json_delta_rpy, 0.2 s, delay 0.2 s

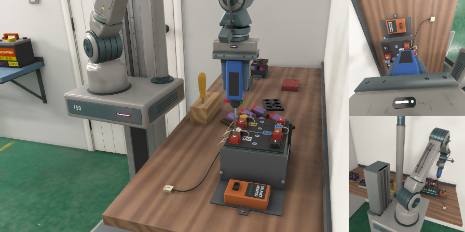R 187 522 288, 1 0 -100, 9 -100 0, 42. Base. Camera 1020 777 583, -81 -43 -40, -45 89 -6

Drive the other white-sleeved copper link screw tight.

{"arm": {"position": {"x": -7.8, "y": 12.8, "z": 7.0}, "rotation": {"roll": -0.1, "pitch": 0.0, "yaw": -1.2}, "grip": 0.29}}
